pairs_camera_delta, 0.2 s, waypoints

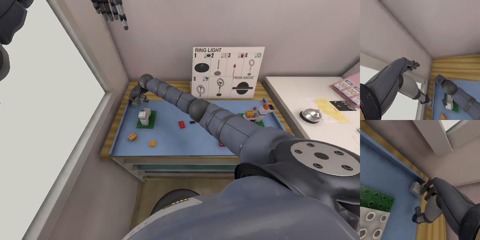R -254 -123 777, 6 37 93, -97 -21 15, 27, tips 16 18 106, 16 77 107, 6 44 74, -10 40 66, -22 39 59. L -198 -324 390, 0 60 80, 56 67 -50, 96, tips 15 12 123, 21 -106 124, 4 -106 125, -13 -107 122, -28 -104 102. Head -24 53. Camera 1429, 0 -60 -80

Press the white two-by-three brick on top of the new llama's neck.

R: position x=+14 y=+4 z=+0 rotation rx=-0.2 ry=+0.3 rz=+0.0 grip=-1 thumb thumb_x=+0 thumb_y=+0 thumb_z=+0 index index_x=+0 index_y=-1 index_z=+0 middle middle_x=+0 middle_y=+0 middle_z=+0 little little_x=+0 little_y=+0 little_z=+0 | L: position x=+1 y=+0 z=+1
